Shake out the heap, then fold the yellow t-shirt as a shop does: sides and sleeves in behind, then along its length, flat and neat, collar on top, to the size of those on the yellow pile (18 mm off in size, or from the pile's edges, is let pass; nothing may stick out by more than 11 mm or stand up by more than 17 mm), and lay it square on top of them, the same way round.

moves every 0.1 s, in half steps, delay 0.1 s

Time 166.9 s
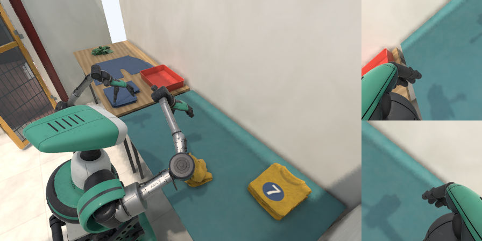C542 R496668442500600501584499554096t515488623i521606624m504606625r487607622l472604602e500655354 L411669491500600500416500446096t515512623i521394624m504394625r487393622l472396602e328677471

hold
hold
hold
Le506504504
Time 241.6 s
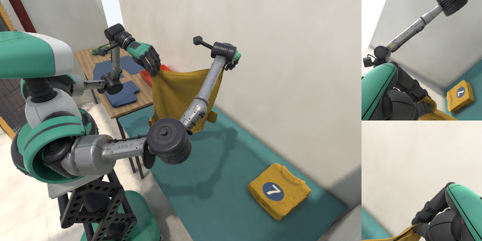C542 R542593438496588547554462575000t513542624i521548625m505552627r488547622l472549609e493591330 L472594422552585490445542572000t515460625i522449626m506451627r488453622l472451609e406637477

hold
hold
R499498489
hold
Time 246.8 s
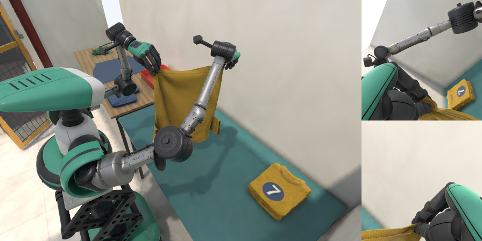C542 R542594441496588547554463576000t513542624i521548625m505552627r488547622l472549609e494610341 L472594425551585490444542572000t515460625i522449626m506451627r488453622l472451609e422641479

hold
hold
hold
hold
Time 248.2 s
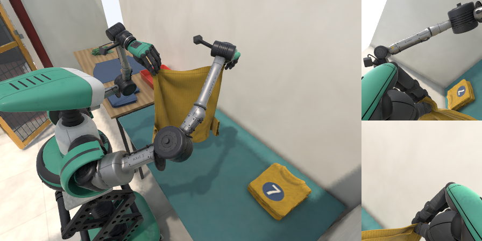C542 R542594441496588547554463576000t513542624i521548625m505552627r488547622l472549609e494610341 L472594425551585490444542572000t515460625i522449626m506451627r488453622l472451609e422641479

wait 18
R504502494500502500500 L505500488
R507502487500504500500 L511502477498502501500e500486500
R512504479501506502500 L517502462499502503500e500480500
R517504471501508502500 L522502455501502502500e498472501
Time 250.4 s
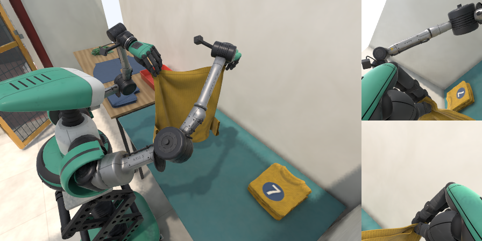C542 R543594439497588547555463575000t513542624i521548625m505552627r488547622l472549609e494610340 L473594422551586490445542572000t515460625i522449626m506451627r488453622l472451609e423640479

R523504466501510502500 L530500440501504502500e497458499
R525504461501510502500 L535502431500504504500e501452493
R526504458502512504500 L536502428500504504500e503450487
R529504459500512504500 L537502426499504503500e503446483
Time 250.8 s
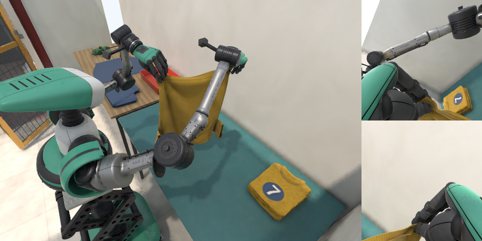C542 R548594431499588548561463570000t513542624i521548625m505552627r488547622l472549609e495611336 L480594409548587490445539574000t515460625i522449626m506451627r488453622l472451609e422631478

R527502460499512503500 L537500426499504503500e503444479
R527504460501512502500 L538502428497504504500e508448471
R525504461501512502500 L538500428497504504500e515458459
R526506458501512502500 L537502426499504503500
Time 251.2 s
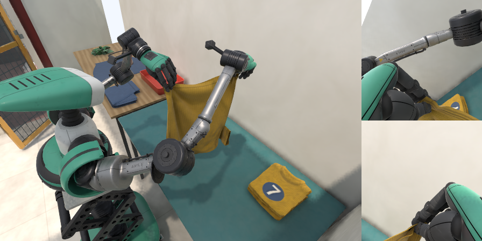C542 R554594423501588548568464564000t513542624i521548625m505552627r488547622l472549609e495611330 L488594393545589488446537575000t515460625i522450626m506451627r488453622l472451609e424620474

R529508459500514504500 L539504425500504504500
R527500460502512504500 L538500428e522468440
R523504466501510502500 L531502437501502502500e509462451
R517502471501510502500 L523502448499502503500e501464462
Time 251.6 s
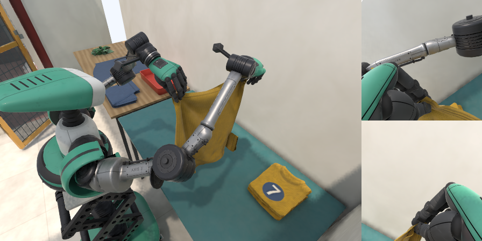C542 R560595414503587549574465557000t513542624i521548625m505552627r488547622l472549609e494612326 L496595378541590488446535576000t515459625i522449626m506451627r488453622l472451609e429614461

R511502481 L517502462498502501500e499474471
R509502487500504500500 L513502476e499482480
R505502493500504500500 L507502487
hold
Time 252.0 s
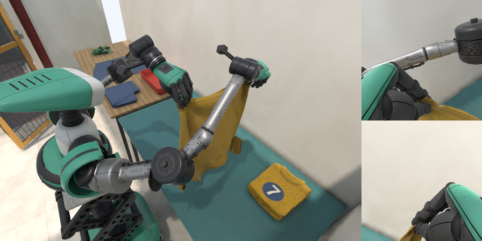C542 R563596410505587549577466553000t513542624i521548625m505552627r488547622l472549609e494613324 L500595370540591487446535577000t515459625i522450626m506451627r488453622l472451609e429608454

L498502501500500500500
hold
hold
hold
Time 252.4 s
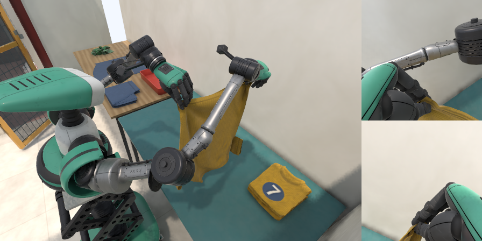C542 R563596410505587549578466553000t513542624i521548625m505552627r488547622l472549609e494613324 L500595370540591487446535577000t515459625i522450626m506451627r488453622l472451609e429607454

L500500500
R499502503
L498500501
hold
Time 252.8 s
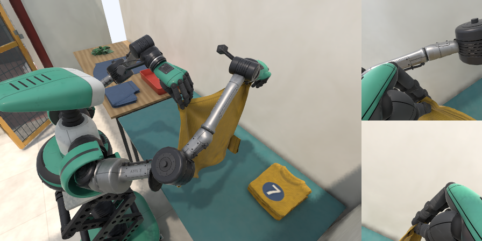C542 R563596410505587549578466553000t513542624i521548625m505552627r488547622l472549609e494613324 L500595370540591487446535577000t515459625i522450626m506451627r488453622l472451609e429607454

hold
hold
R488478517 L488478517e482476509
R481464525 L481464525e466456517
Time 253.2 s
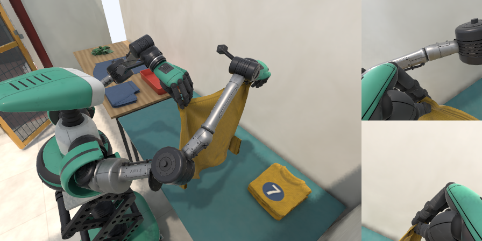C542 R563595410505587549578466553000t513542624i521548625m505552627r488547622l472549609e494613324 L500595370540591487446534577000t515459625i522450626m506451627r488453622l472451609e429607454

R501510493 L502510490e471456501
R527560455 L525558452500502500500e482464482
R513522480 L509518482e474464497
R483456529 L482456531500500500500e465468520
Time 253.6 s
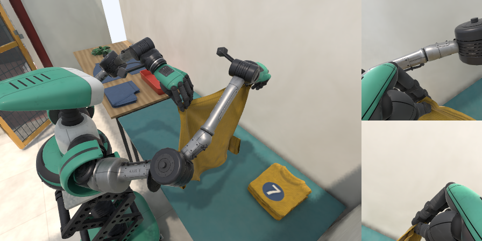C542 R564598408505587549578466553000t513542624i521548625m505552627r488547622l472549609e494614323 L501598368540591488447534578000t515459625i522450626m506451627r488453622l472451609e423599454

R487486515 L488486517e489490505
R512548474 L515550472e508498476
R513532478 L514532475e489480483
R496476509 L494476510e470472508
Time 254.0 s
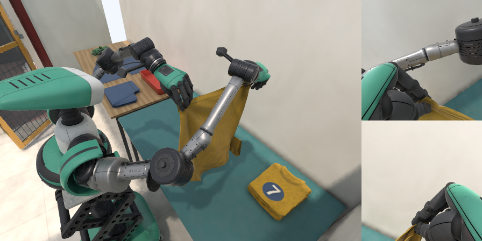C542 R564598408505587549578466553000t513542624i521548625m505552627r488547622l472549609e494614323 L501597368540591487446534577000t515459625i522450626m506451627r488453622l472451609e419594454

R484470521 L483472520e481484512
R490500512 L489500510e498498501
R499514498 L499512498
R505510493
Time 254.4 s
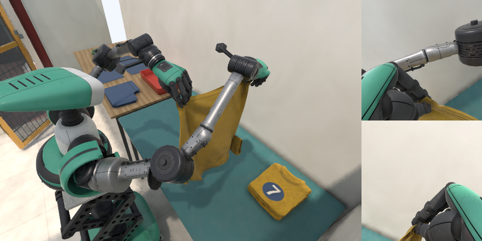C542 R562595411505587549577466553000t513542624i521548625m505552627r488547622l472549609e494613324 L499594371540591487447535577000t515459625i522450626m506451627r488453622l472451609e417592455

hold
hold
hold
hold
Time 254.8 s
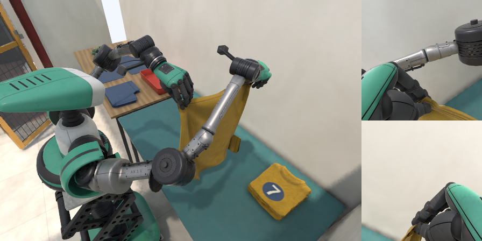C542 R563596410505587549578466553000t513542624i521548625m505552627r488547622l472549609e494613324 L500595370540591487447534577000t515459625i522450626m506451627r488453622l472451609e417592455

hold
hold
hold
L500502500
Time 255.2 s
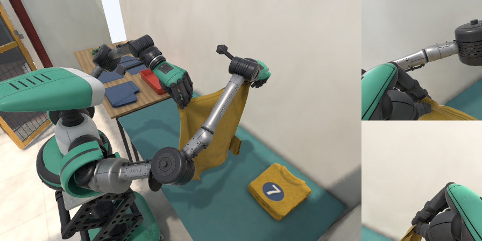C542 R563596410505587549578466553000t513542624i521548625m505552627r488547622l472549609e494613324 L500595370540591487447535577000t515459625i522450626m506451627r488453622l472451609e417592455

hold
hold
hold
hold
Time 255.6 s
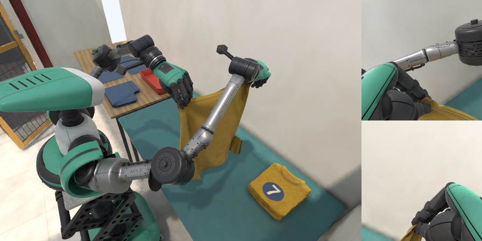C542 R563596410505587549578466553000t513542624i521548625m505552627r488547622l472549609e494613324 L500595370540591487447535577000t515459625i522450626m506451627r488453622l472451609e417592455

hold
hold
hold
hold
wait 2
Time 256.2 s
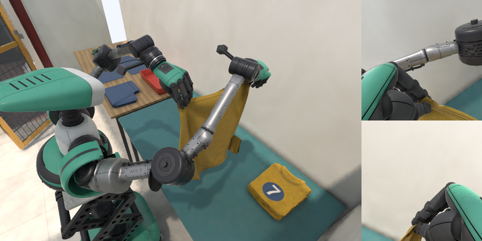C542 R563596410505587549578466553000t513542624i521548625m505552627r488547622l472549609e494613324 L500595370540591487447535577000t515459625i522450626m506451627r488453622l472451609e417592455

hold
hold
hold
hold
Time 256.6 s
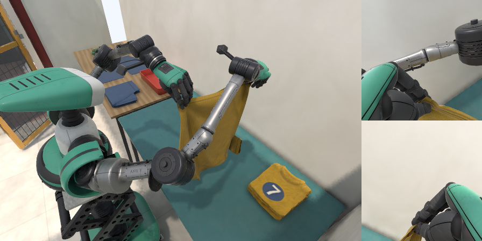C542 R563596410505587549578466553000t513542624i521548625m505552627r488547622l472549609e494613324 L500595370540591487447535577000t515459625i522450626m506451627r488453622l472451609e417592455

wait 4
R497510504 L495512503
R496522509499498498500 L492524506498502501500
R494534514497498499500 L490536512497502504500
R493544521497498499500 L487546518497502504500
